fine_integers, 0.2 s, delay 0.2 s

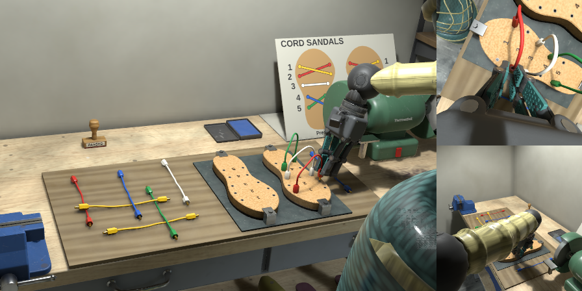R 656 -471 923, 2 34 -94, 100 -9 -1, 13. Camera -191 627 1652, 67 -58 -46, -62 -78 8
65646,-47110,92317,-21330,-19384,-3631,1256

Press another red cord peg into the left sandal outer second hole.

65659,-47091,91479,-21338,-19385,-3643,11
